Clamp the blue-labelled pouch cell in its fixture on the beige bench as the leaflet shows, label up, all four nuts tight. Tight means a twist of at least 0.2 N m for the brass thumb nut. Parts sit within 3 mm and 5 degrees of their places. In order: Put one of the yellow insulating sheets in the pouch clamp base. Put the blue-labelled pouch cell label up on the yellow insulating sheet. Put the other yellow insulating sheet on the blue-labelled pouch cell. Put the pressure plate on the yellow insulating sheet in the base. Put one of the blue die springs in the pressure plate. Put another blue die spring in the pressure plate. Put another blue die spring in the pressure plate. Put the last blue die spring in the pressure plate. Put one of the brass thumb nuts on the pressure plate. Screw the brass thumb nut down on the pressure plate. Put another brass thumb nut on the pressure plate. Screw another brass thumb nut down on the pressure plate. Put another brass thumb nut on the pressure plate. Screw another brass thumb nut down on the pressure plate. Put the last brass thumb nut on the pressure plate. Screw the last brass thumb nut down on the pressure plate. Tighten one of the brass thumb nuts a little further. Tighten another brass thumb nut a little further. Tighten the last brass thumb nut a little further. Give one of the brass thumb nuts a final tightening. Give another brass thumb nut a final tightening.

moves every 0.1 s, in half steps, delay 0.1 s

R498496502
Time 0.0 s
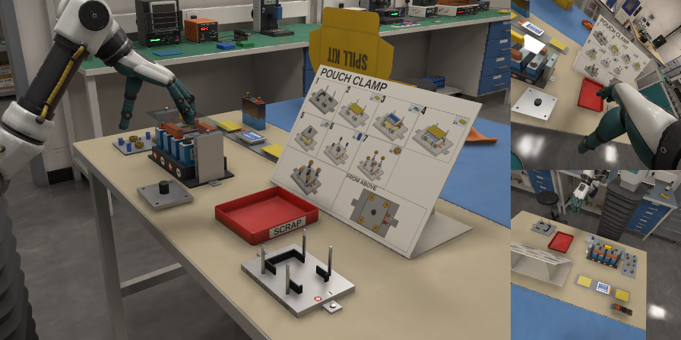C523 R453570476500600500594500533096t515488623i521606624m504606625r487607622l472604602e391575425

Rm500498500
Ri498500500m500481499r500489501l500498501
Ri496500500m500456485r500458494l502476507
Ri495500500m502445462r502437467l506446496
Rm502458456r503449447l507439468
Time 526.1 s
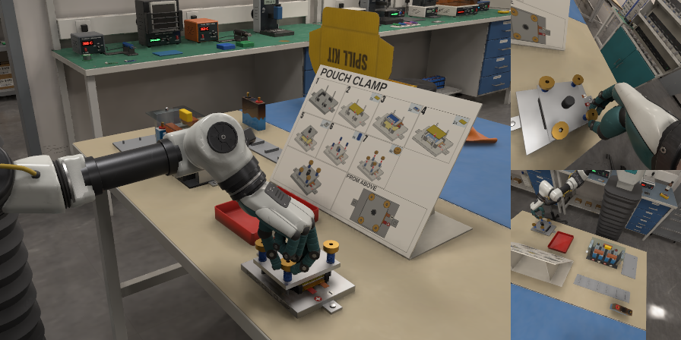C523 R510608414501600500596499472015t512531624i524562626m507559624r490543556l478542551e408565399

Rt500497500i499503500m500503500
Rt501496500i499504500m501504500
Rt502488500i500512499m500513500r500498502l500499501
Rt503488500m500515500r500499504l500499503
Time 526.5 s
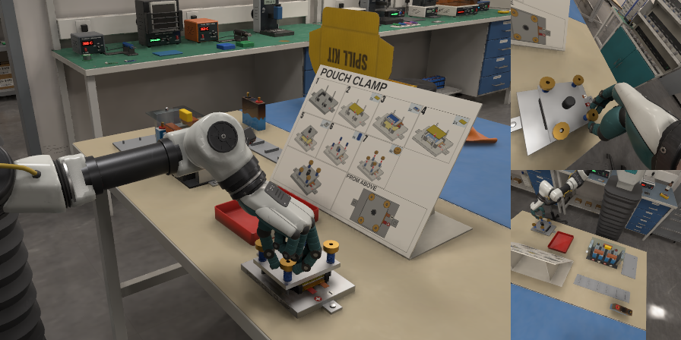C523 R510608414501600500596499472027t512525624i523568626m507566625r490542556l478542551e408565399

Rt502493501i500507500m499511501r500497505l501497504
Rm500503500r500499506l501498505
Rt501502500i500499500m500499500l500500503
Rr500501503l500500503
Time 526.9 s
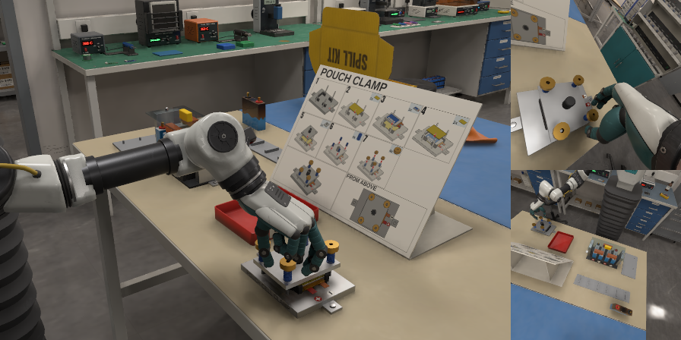C523 R510608414501600500596499472042t514518624i523575626m507576625r490540563l479539557e408565399

Rt501501500r500500502
Rr500500502
Rl501500502
Rr500500501
R498496500t500497500i501503500m500503500
R498482500t500485500i501515500m500515500
R498462500t500474500i500526500m500526500
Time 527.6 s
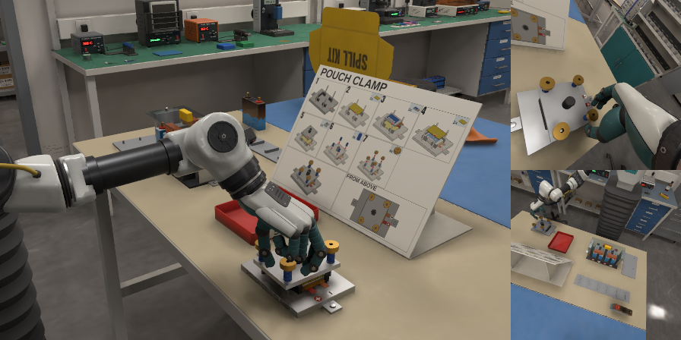C523 R510608414501600500596499472044t515517624i524576625m507577625r490540566l479539560e408565399

R498436500t500475499i500524500m500527500
R498414502500500502500t500482498
R498402502i500507498
R498400500t500497499i500503499
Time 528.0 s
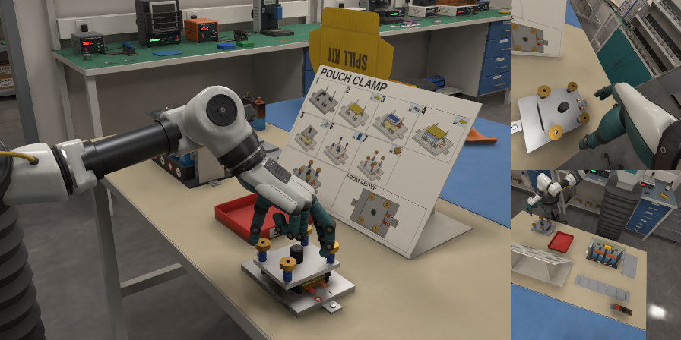C523 R510594414500600500596500472096t515489623i524603625m507605625r490540566l479539560e411558393

R498416500
R498440502
R498468502
hold
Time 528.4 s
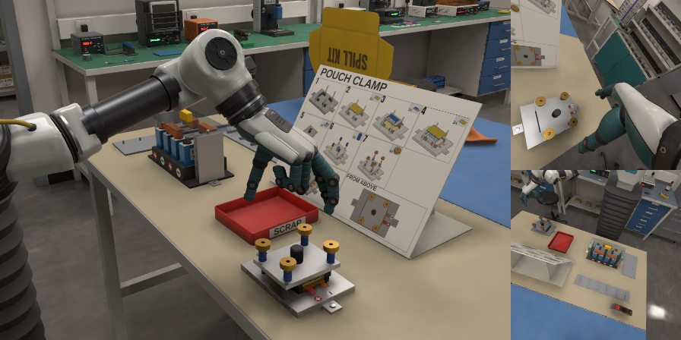C523 R510580414500600500596500472096t515488623i524605624m507606625r490540566l479539560e414552389

R498496502
hold
hold
hold
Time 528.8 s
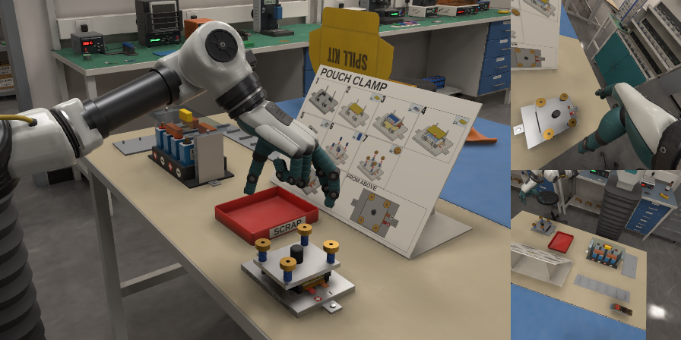C523 R510578414500600500596500472096t515488623i524606624m507606625r490540566l479539560e414551389

hold
hold
hold
hold
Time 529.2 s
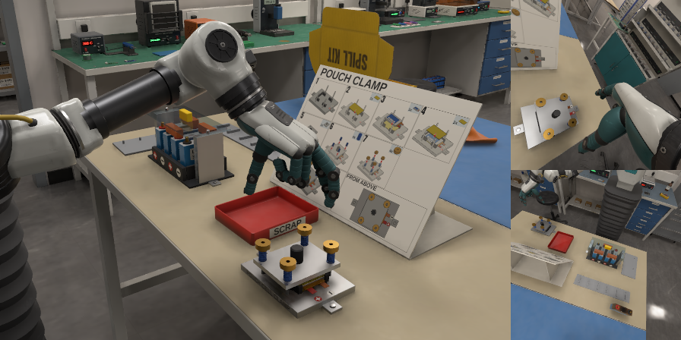C523 R510578414500600500596500472096t515488623i524606624m507606625r490540566l479539560e414551389

hold
hold
hold
hold
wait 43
done
